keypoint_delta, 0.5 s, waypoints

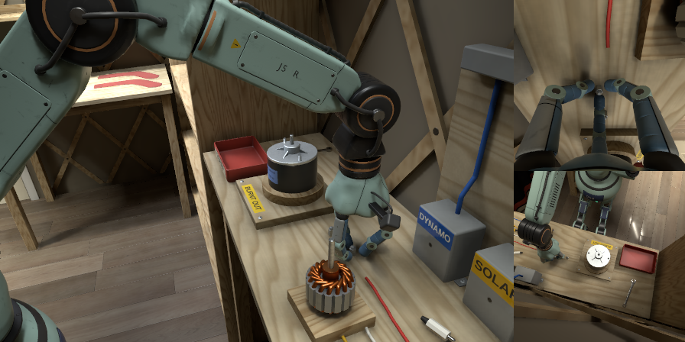R 133 427 495, 0 100 1, -97 0 25, 18, tips 0 -17 146, 15 9 147, -14 8 146. Base. Camera 442, -3 48 88, 100 6 0

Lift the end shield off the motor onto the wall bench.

R500483500523500494477500506t500486501i513507500m488507501
